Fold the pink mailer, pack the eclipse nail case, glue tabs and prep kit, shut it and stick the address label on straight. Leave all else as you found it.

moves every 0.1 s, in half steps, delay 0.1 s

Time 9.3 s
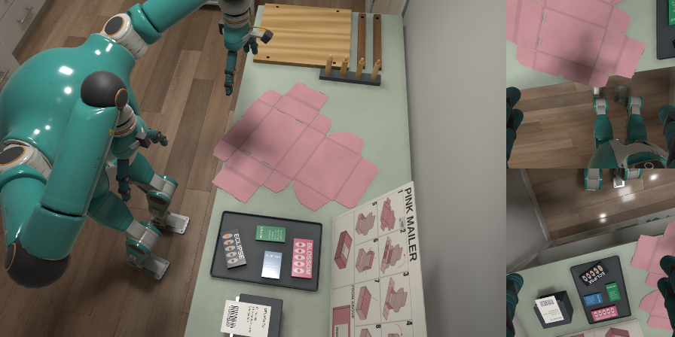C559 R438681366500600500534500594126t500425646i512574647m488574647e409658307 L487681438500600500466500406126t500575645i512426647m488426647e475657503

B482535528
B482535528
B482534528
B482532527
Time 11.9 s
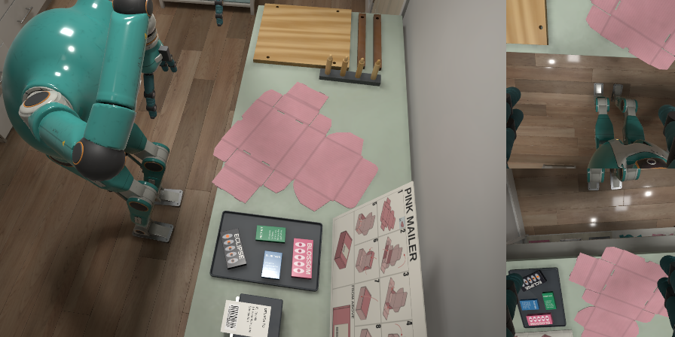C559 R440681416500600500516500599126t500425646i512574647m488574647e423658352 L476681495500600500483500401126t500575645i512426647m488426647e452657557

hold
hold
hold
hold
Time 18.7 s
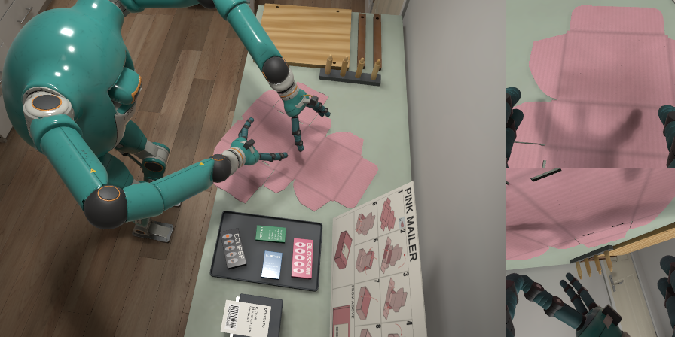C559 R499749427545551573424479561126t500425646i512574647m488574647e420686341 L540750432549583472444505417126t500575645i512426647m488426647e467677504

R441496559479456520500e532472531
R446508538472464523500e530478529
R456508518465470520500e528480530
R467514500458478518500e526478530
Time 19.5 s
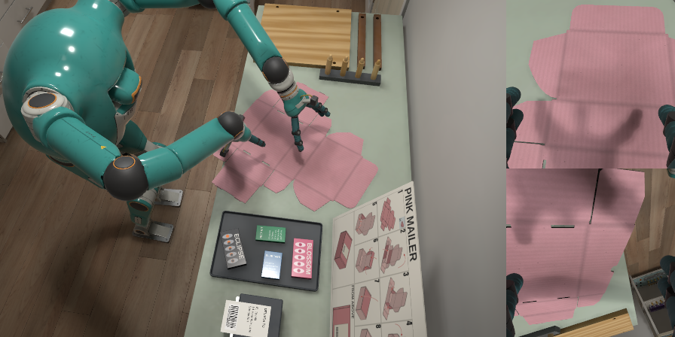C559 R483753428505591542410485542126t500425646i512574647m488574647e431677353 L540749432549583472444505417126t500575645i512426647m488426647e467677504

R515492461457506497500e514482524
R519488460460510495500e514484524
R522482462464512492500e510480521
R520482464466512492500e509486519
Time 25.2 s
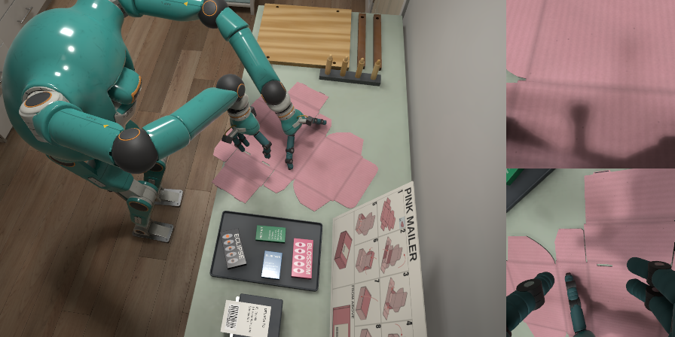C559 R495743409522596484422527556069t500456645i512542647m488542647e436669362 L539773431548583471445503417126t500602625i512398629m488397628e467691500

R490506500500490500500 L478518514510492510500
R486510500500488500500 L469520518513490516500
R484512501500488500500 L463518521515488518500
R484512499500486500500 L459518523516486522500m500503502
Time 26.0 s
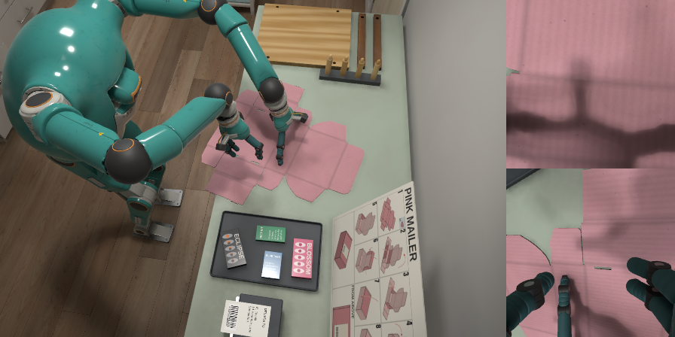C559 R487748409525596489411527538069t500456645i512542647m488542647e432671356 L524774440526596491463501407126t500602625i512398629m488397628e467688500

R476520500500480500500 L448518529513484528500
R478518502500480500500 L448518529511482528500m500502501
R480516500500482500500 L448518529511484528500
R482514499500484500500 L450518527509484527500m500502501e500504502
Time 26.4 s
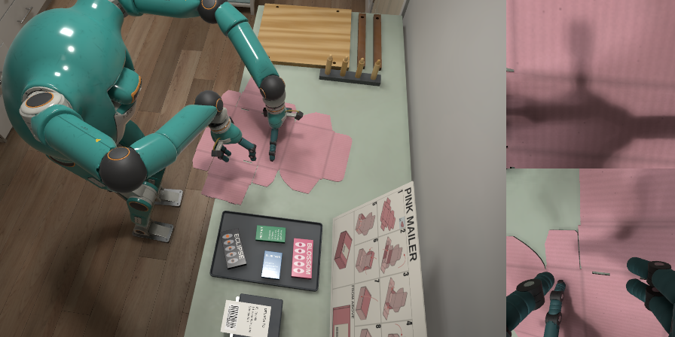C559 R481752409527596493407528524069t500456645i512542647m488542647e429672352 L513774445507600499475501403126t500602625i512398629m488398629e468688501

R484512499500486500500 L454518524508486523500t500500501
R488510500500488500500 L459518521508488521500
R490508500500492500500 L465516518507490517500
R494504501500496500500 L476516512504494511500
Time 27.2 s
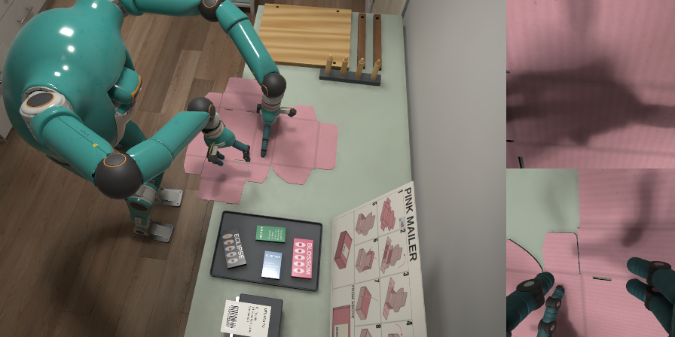C559 R478755409527596496405528515069t500456645i512542647m488542647e428673350 L505774449491600502486501401126t500603625i512396627m488398629e468688503

Lt500497502i500503502
hold
Lt500497502m500498499
R504500499 Lm500498498
Lm500498498
Li500503502m500500499
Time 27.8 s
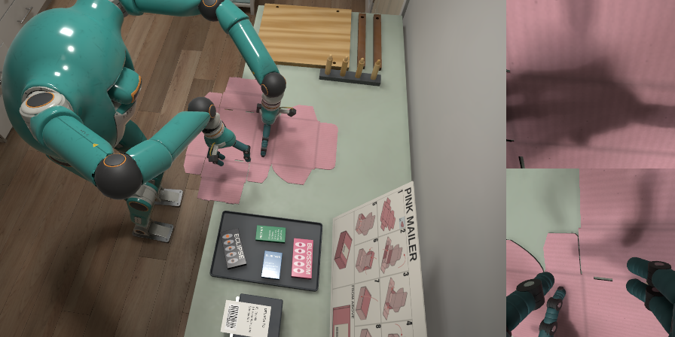C559 R478755409527596496405528515069t500456645i512542647m488542647e428673350 L505774449491600502486501401126t500602625i512397628m488398629e468687503

Lm500499499
R491510506 L495518505
R474524515498502500500 L495520505
R456526536496502499500
R438518564495500497500
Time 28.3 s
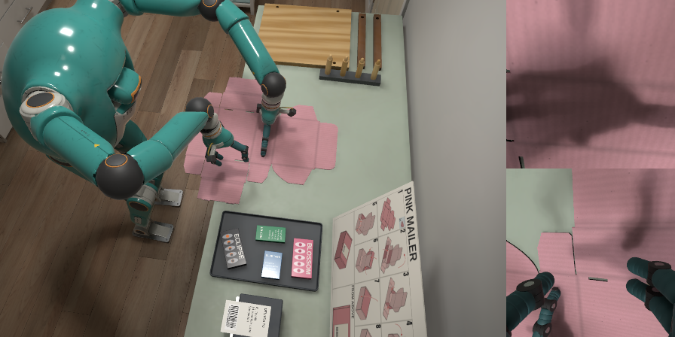C559 R474758412528596495405528516069t500456645i512542647m488542647e430675352 L505774449491600502486501401126t500602625i512397628m488398629e468688503

R426514584493500497500e547502559
R421512591491500497500e557504583
R421510593491500497500e560510597 Lt500496503m500498499
R421512593494500499500e556518612 Li500504503
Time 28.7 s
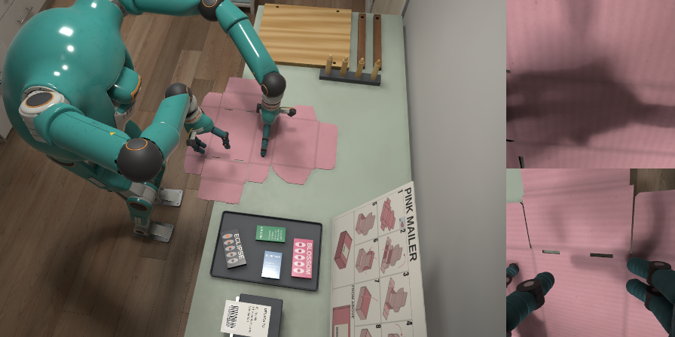C559 R457760430531595490406532514069t500456645i512542647m488542647e441677369 L505774449491600502486501401126t500602625i512397628m488398629e468688503

R434532577494500499500e546532601 Lm500499499
R458564548e530554578 Li500504503m500501501
R492570522e514552542 L495520505m500501501
R529544501500500500500 Lm500501501
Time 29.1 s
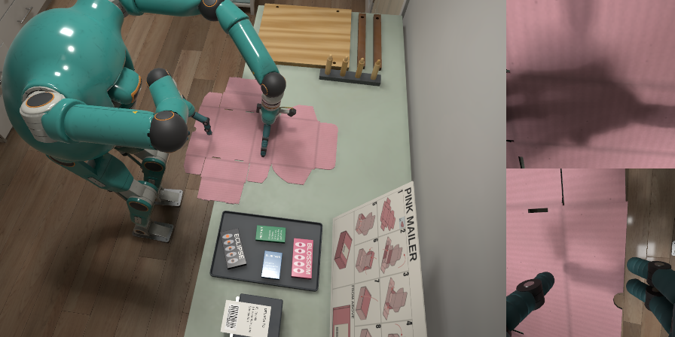C559 R445770444532594486407534512070t500456645i512543647m488543647e448686386 L505774449491600502486501401126t500602625i512397628m488396628e468688503

R547510492 Li500505503
R547484490502500500500
R537458489504500499500
R526430487506500497500 Lm500501500
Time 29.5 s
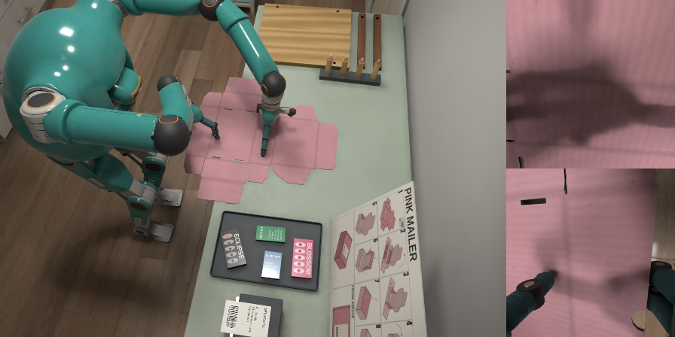C559 R453770442532594487407533513073t500456645i512547646m488546646e447684382 L505774449491600502486501401126t500602625i512398628m488397628e468688503

R528410485509500496500i500494500e476434454
R535398480511500496500i500492501m500493501e466430443
R544396476511500496500i500492501m500492501e459436440
R554400474512500498500i500492500e455444443
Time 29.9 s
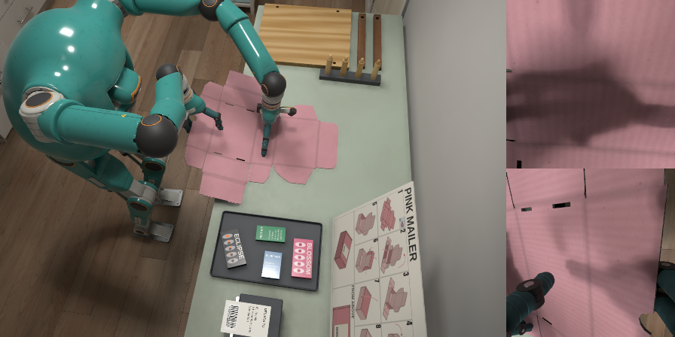C559 R459751439534594494407535515072t500456645i512545646m488546647e440670370 L505774450491600502486501401126t500602625i512398629m488399629e468688503

R566408472512500498500m500494500 Li500503502
R576416470512500498500 Lm500498499
R584430467510500498500i500498500 Lt500495504
R590440468512500498500m500498499 Li500503502m500499499
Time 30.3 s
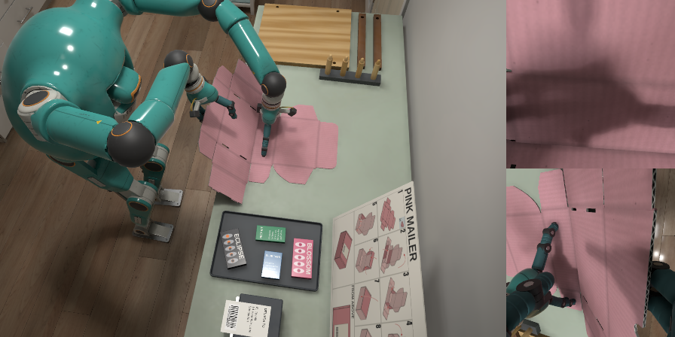C559 R473732434535594502408534518068t500456645i512540646m488541647e433664361 L505774449491600502486501401126t500602625i512398629m488397628e468688503

R586456471512500498500i500500501 Lm500501500
R573472475508500499500
R538488487m500499500
R492504503498500498500i500501500m500499500 Lm500499499
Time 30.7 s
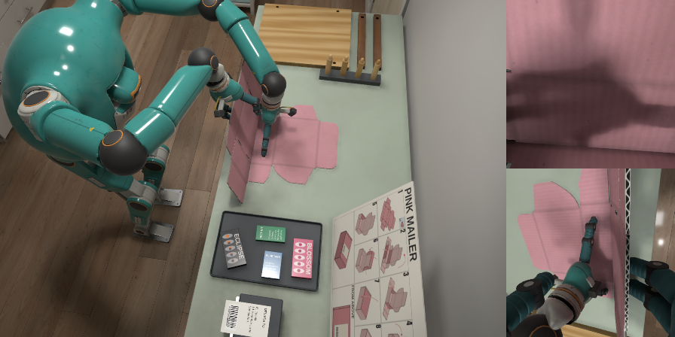C559 R490723428535593508408533521068t500456645i512541647m488541646e432665359 L505774449491600502486501401126t500602625i512398629m488399629e468687503

R454518516494500499500m500499500e499488504
R433530524492500501500m500500501e501488508
R425540525492500501500i500501499m500501500 Lm500498499
R429548525492500501500 Li500503502
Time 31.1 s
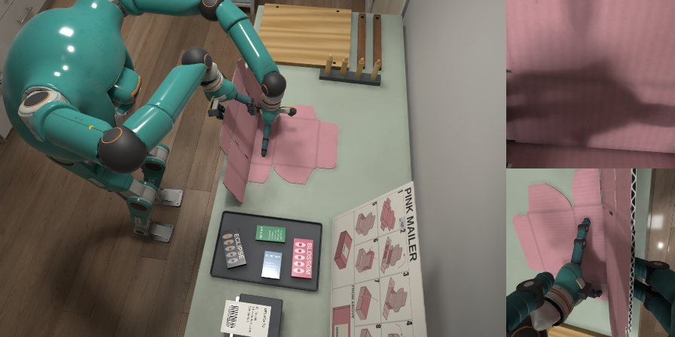C559 R479728432535593504408534519069t500456645i512542647m488542647e432663360 L505774449491600502486501401126t500602625i512398629m488398629e468688503

R441548523492500503500
R456542518492500503500i500501500 Lm500501501
R473530511
R489514504
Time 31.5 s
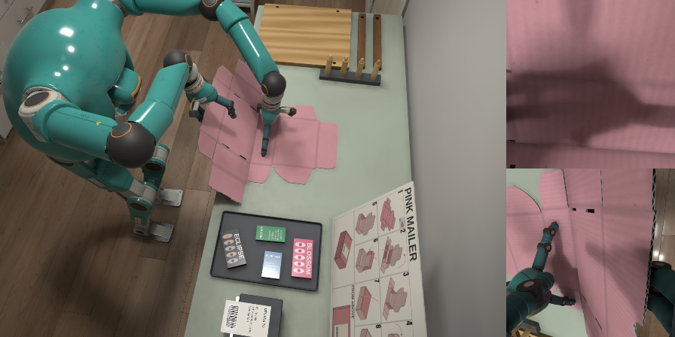C559 R467737436535594499408534517070t500456645i512543646m488543646e436665364 L505774449491600502486501401126t500602625i512398628m488397628e468688503

hold
hold
hold
R499516504496500501500 L492500503t500494504m500501500
R495532509492500501500m500500501 L491476504502500502500
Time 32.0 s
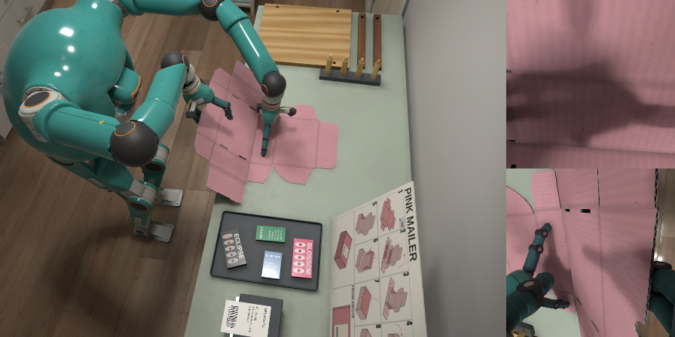C559 R466738436535594499408534517070t500456645i512543646m488543646e436666365 L505774450491600502486501401126t500602625i512398629m488397628e468687503

R492544514490500502500e522510535 L485448507499500496500
R488546514490500502500m500501500 L476428512498500488500t500501500i500498499
R488540512492498501500m500500499 L457446522498502480500t500504497i500497498
R490536510494498501500 L442478530497502474500t500505497
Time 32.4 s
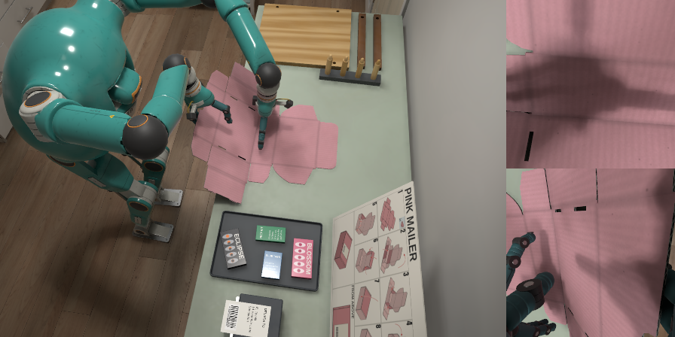C559 R464747439533594492407534514070t500456645i512543646m488543647e441669373 L501762452497600502486502401126t500598628i512399630m488399629e467673512

R487534508496500501500 L442490530497502474500i500499499
R473538507 L446492530498502478500
R465544506 L461510521497502484500e490468510
R464548504 L483536509499500494500e500502490
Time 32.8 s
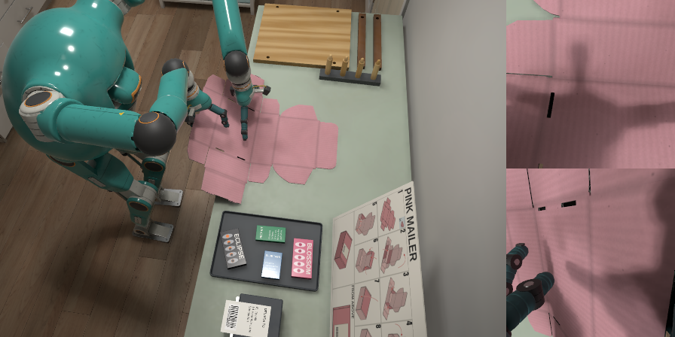C559 R459755440533594490407534513070t500456645i512543646m488543646e444675376 L489760458516599500485502401126t500602626i512398629m488399629e464661519

R466554504 L496552501
R474556505e511534518 L502552498
R478560504 L500550502
R484556503 L498540500
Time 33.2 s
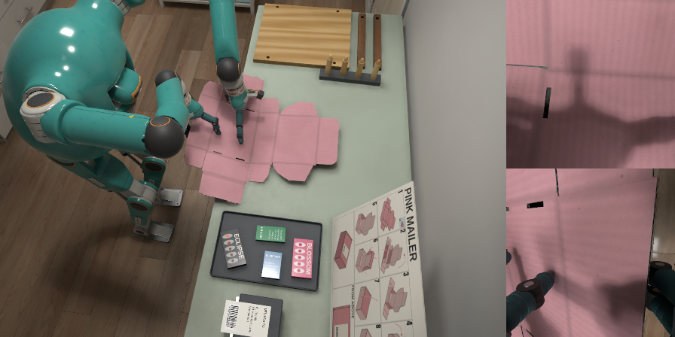C559 R453767441533594490407535513070t500456645i512543646m488543646e446683380 L488771459517598500485503401126t500602626i512398629m488399629e466667516

R490544502 L500528500
L500516500
Lm500499499
hold
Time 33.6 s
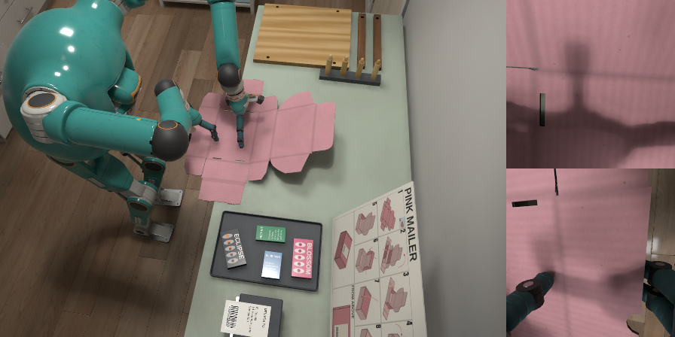C559 R451774442534594490407535513071t500455645i512543647m488543646e447687381 L488774458518598499485502401126t500603625i512398629m488398629e467669516

Lt500498500
R499498492498500500500 L498514502t500498501
R493488481496500501500 L500520502
R492474477500500498500 L501522504
R502462486505498495500e488466468
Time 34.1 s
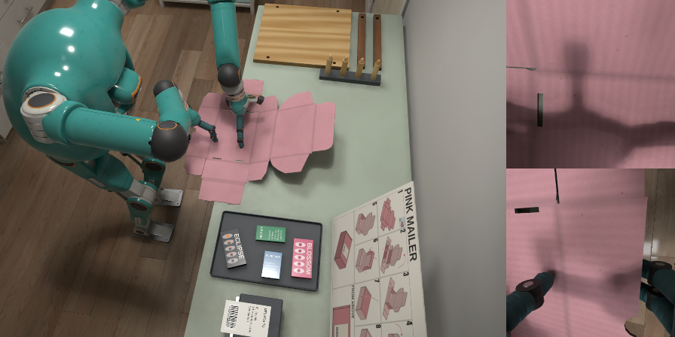C559 R450772439534593489407535512071t500456645i512543647m488543646e446685378 L488774458518598498485501401126t500602626i512398629m488397628e467669516

R514456489511498492500e482464469
R523454490513500492500m500499501 Lm500501501
R528454487513502492500i500497500
R536456486515500491500i500496500
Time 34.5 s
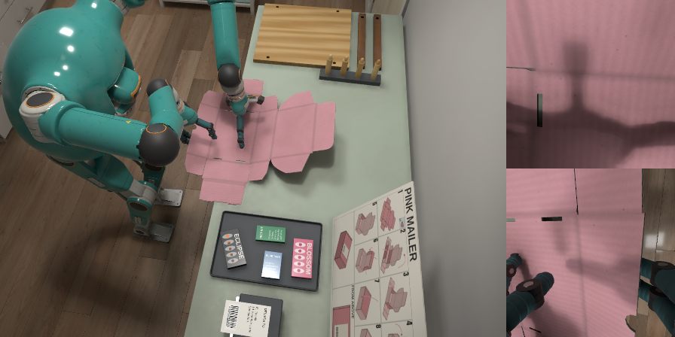C559 R452761436540592498409539516074t500456645i512546646m488548647e442678370 L488774458518598498486501401126t500602626i512398629m488396627e467669516

R545458480518500489500i500495500m500494500 Lt500500501
R556464474520502486500i500494500m500492500 Lm500503502
R566476470522502486500m500491500e454496435
R572494469522502486500i500493500m500491500e457508441 Lm500503502
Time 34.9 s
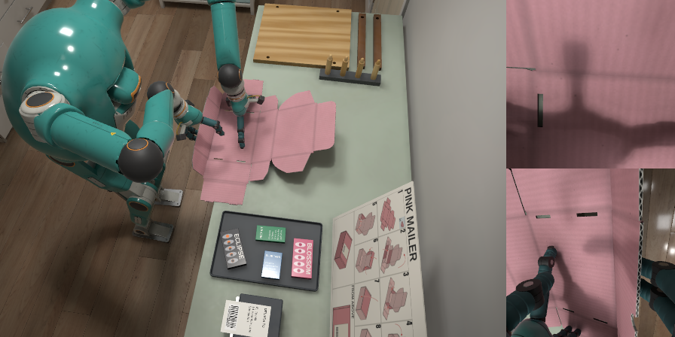C559 R461754433546588509413544521074t500456645i512546646m488547647e433676356 L488774458518598499486501401126t500603625i512398629m488397628e467669515

R566510472518502489500i500493500m500491500e468520457 Lt500499501
R555520480i500493500m500492499 Lt500498501
R540520487i500492500
R523512494i500491500m500502500
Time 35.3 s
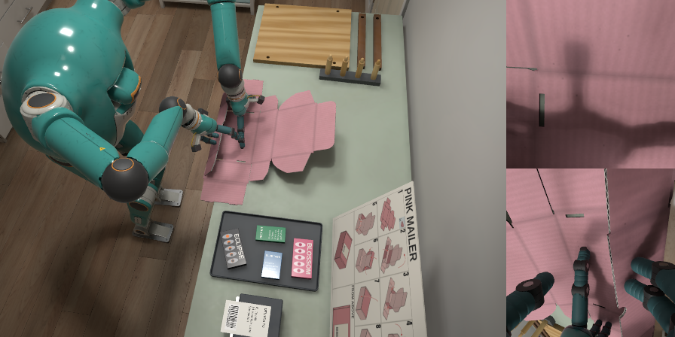C559 R473756429551584518415545527070t500456645i512547646m488538646e429679350 L488774458518598499486502401126t500602625i512398629m488397628e467669515

R513508496499500496500i500489500m500505500 Lm500502502
Lt500499501
Ri500487501m500503500 Lm500503502
R511506496t500498500i500488501m500504500 Lm500504503
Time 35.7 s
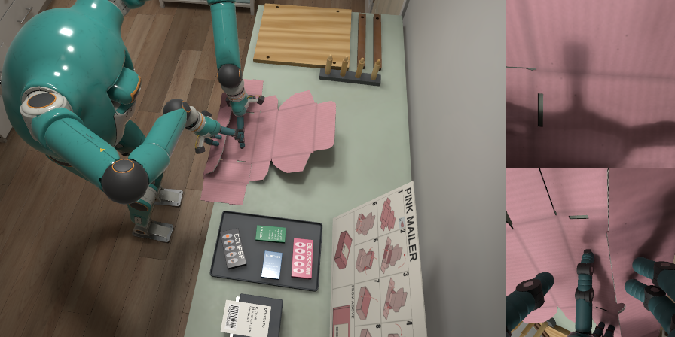C559 R473757429550584518415545527072t500456645i512547646m488542646e429680350 L488774458518598499486501401126t500602625i512398629m488396627e467669516

R494496499498500498500t500490500i500497502m500511500
R469484508494500499500t500485500i500504502m500515500
R440490519485492507500i500508502e516476522 Lm500504503
R419506526477478518500i500510501e528472544
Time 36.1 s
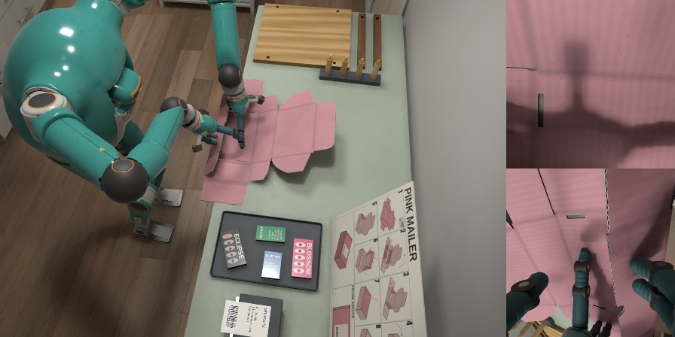C559 R468754430550585516414545525089t500445646i512548648m488554647e431677352 L488774458518598499486501401126t500602625i512398629m488397628e467669516

R430516516480460526500i500508499e510468523
R455516498491444528500e481468487
R473512484501436528500i500503498e466474469 Lm500504503
R480510481506436525500e465488465
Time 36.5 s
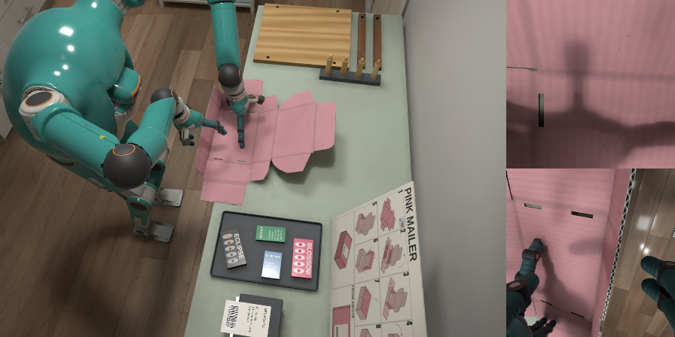C559 R454757432527595519405529488099t500441645i512557648m488558646e429671352 L488774458518598499486501401126t500602625i512398629m488397628e467669516

R485508482510436521500e470500467
R484506480516436511500e467516465 Lt500498502
R483504475524438500500e452538448 Lm500505504
R485502470529440493500e440560437
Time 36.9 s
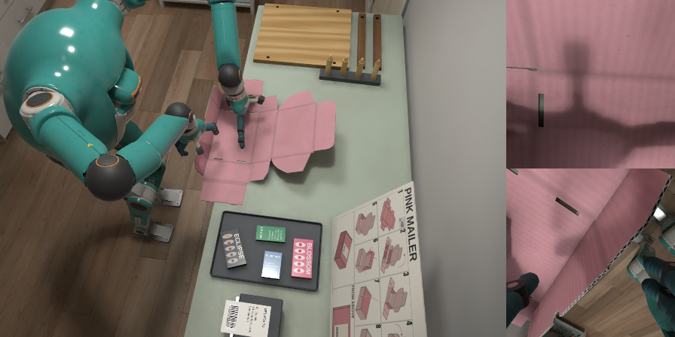C559 R449759428501594535418521447100t500441645i512558646m488558646e420674343 L488774458518598499486501401126t500603625i512398629m488397628e467669516

R489500470536446484500e425570432
R490496469544454476500e414568438
R492496467546460474500e414568448 Lt500497502
R496494468546466472500e422554461
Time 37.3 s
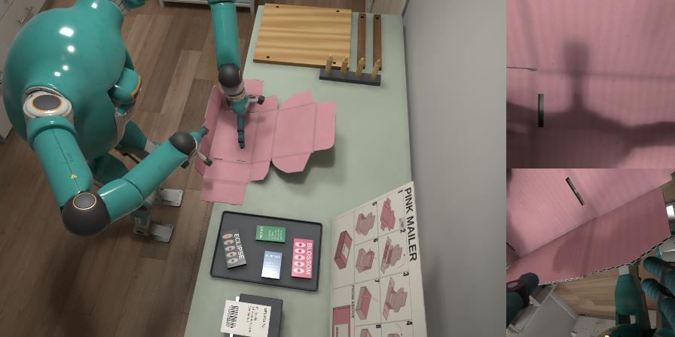C559 R445758422495579561446549431100t500441645i512558646m488558646e403689330 L488774458518598499486501401126t500603625i512398629m488397628e467669515

R497496470548472471500 Lm500506504
R497494472546474472500
R498494476542476472500
R499496484531482480500
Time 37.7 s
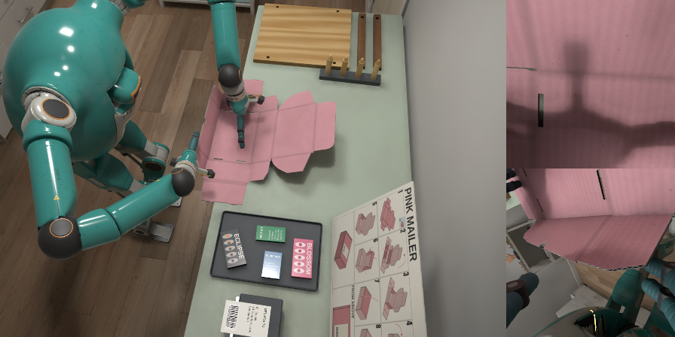C559 R444755417493555583473579446100t500441645i512558646m488558646e392698325 L488774458518598499486501401126t500602625i512398629m488397628e467669515

R501500494517492491500
Lm500506504
hold
hold
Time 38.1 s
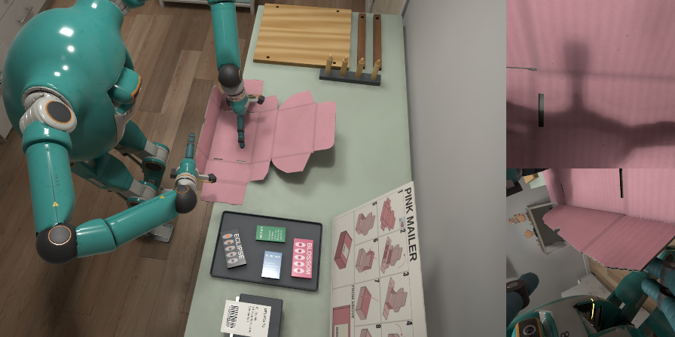C559 R444754415492545589481587454100t500441645i512558646m488558646e391701325 L488774458518598499486502401126t500602625i512398629m488398628e467669515

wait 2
R502502500498498500500
hold
R502502500500500500500
hold
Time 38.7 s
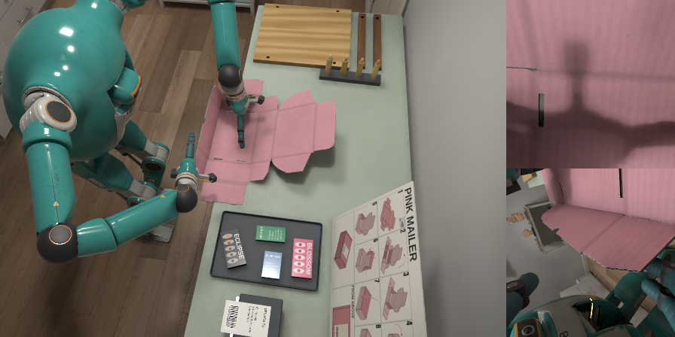C559 R444755415491546588481586453100t500441645i512558646m488558646e391701325 L488774458518598499486502401126t500602625i512398629m488398628e467669515

Lt500497502
R504500501
R526492499500498498500
R552482497499496496500
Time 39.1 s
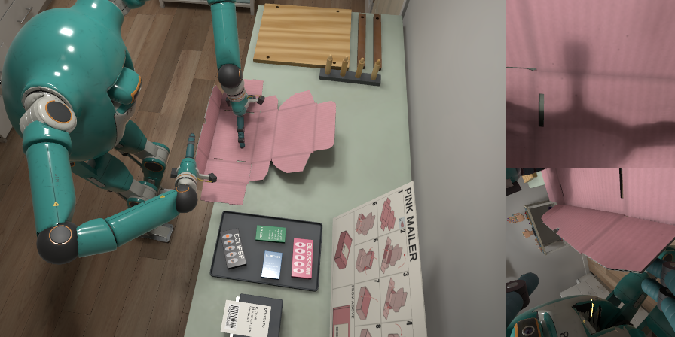C559 R446754415491546588482587453100t500441645i512558646m488558646e392701326 L488774458518598499486502401126t500602625i512398629m488398628e467669515

R570476506501496492500
R574472519500500488500
R564474541500500488500
R548482565500500488500e549508524
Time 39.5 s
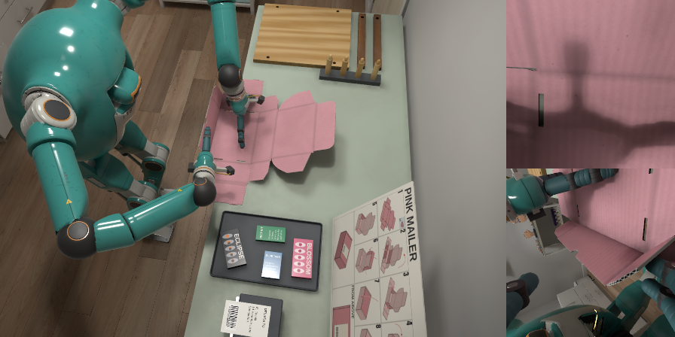C559 R461748420493547588490588453101t500441645i512560646m488558646e403704330 L488774458518598499486502401126t500602625i512398629m488398628e467669515

R520496580500500486500i500498501e538506520
R494504582501500484500e525508514 Lt500498503
R475512567502502486500
R466516549500502490500m500499501 Lt500497503
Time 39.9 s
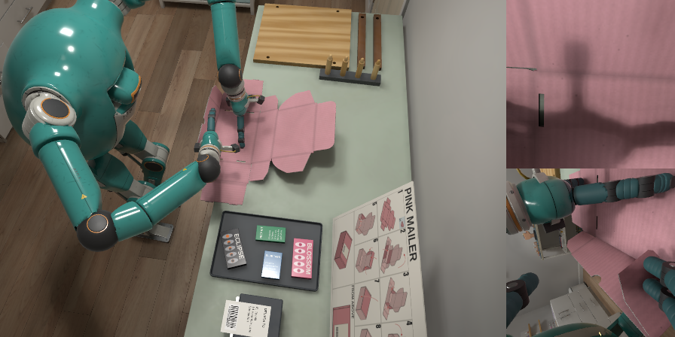C559 R461749437499547588499588453101t500441645i512558647m488559646e409706334 L488774458518598499486502401126t500603625i512398629m488398629e467669515

R476510527501500494500
R495504505m500499501 Lm500505504
R519496480501500504500
R535488459499500508500m500499500 Lt500495504m500505504
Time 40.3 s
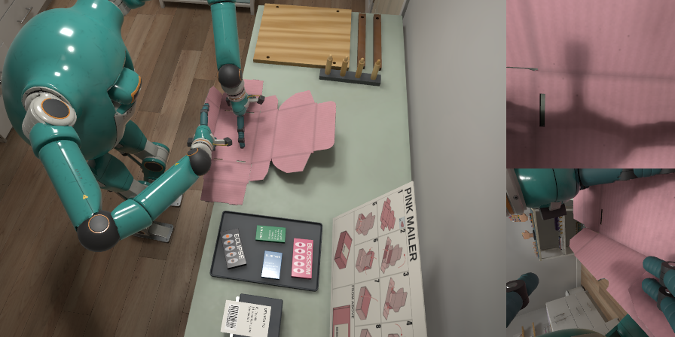C559 R459749438500547588501588453100t500441645i512558647m488558647e409706334 L488774458518598499486502401126t500603625i512398629m488398628e467669515

R532488429500500514500
R523492402501500516500
R535502398498504502500m500501500
R559506410497508484500
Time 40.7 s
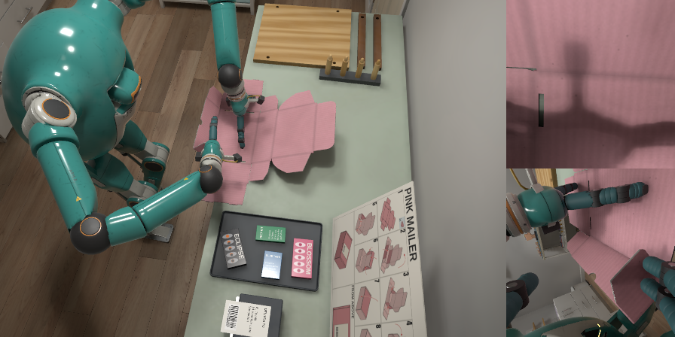C559 R466748420498547588494588453100t500441645i512558647m488557647e404705331 L488774458518598499486501401126t500602625i512398629m488397628e467669516

R582508423497510470500e500506502
R598508432497510462500e514514510
R605510437497512460500
R603514441497512462500
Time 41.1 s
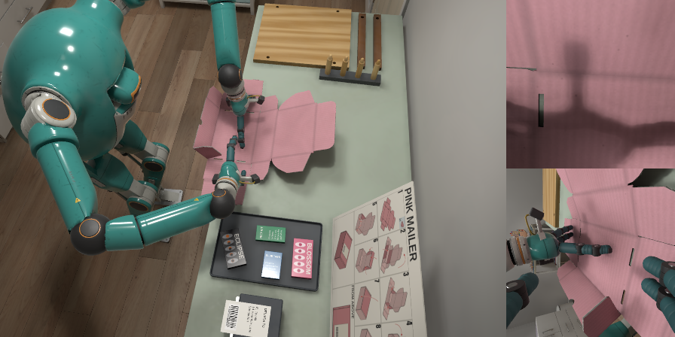C559 R487749404517546587514586451100t500441645i512558647m488558647e406708333 L488774458518598499486501401126t500602625i512398629m488397628e467669515

R589536466497510472500 Lm500507505
R571560498497506484500 Lt500495504
R540548532499504492500
R511516553
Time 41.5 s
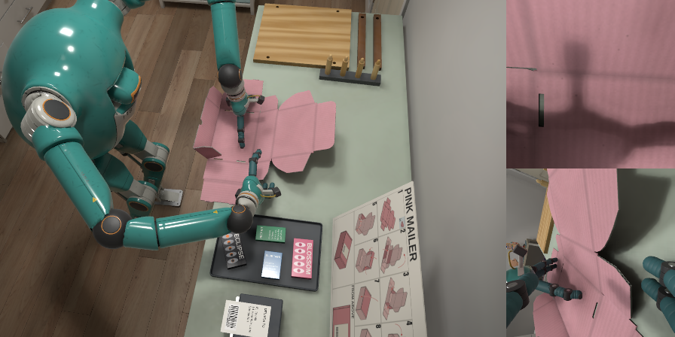C559 R502758403527544586524583450100t500441645i512558647m488558647e414717340 L488774458518598499486502401126t500602625i512398629m488397628e467669515

R481490544498502502500
R460474525499500506500
R456458526502500512500
R462446539503500516500e491454481 Lm500507505
